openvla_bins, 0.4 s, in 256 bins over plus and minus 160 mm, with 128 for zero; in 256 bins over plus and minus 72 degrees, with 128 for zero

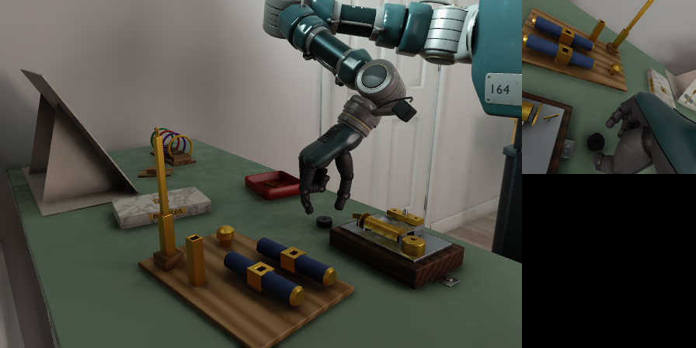R 109 53 713, 2 96 29, -96 9 -25, 24, tips 15 19 124, 15 74 126, 6 44 74, -10 40 66, -21 39 60. Base. Camera 1143, -2 -96 -29

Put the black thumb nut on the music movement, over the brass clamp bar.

129 143 132 128 128 128 34 128 133 128 128 123 128 128 128 128 128 128 128 128 128 128 128 128 128
